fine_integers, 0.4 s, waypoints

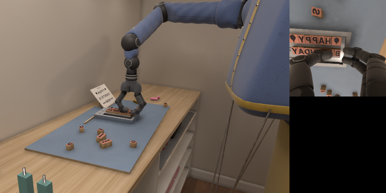R 616 -182 49, 0 1 -100, -100 7 0, 26, tips 0 -25 159, 15 23 160, -15 23 160. Base. Camera 328 868 455, 19 -94 -28, -98 -21 5
61566,-18181,4914,-21340,22998,75,2553,0,-2515,15891,1517,2293,16029,-1517,2284,16030,0,0,0

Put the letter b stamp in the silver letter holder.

61565,-18185,5030,-21341,22999,76,5099,0,-4007,16050,1517,3306,16027,-1517,3297,16029,1,1,-2
